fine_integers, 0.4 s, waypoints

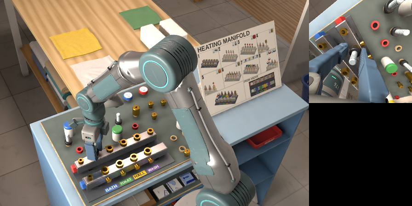R 481 179 82, -1 0 -100, 70 -72 0, 32. Base. Camera -330 502 1172, 59 -40 -70, -52 -85 5
48066,17867,8228,-29081,-11852,154,3248,0,0,0

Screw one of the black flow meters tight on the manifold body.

48526,18521,8187,-24655,-19437,101,3248,14,21,2
